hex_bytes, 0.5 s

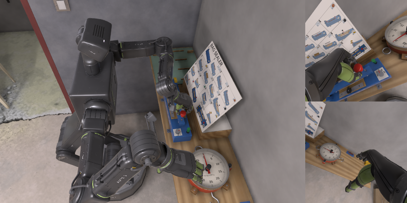R 98 667 256, 0 100 0, 100 0 5, 96, tips 15 -12 123, 21 106 124, 4 106 125, -13 107 122, -28 104 102. L 182 923 656, 2 100 0, -99 2 -14, 15, tips 15 -26 124, 16 -67 125, 7 -45 62, -10 -43 56, -22 -41 51. Base. Camera 1095, 2 79 62, 100 -3 0

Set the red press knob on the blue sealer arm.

80E8007FB8008008000008008008008008008008008008008008008008008008008338148B8800800800FFF800800800800800800800800800800800800800800800800800800
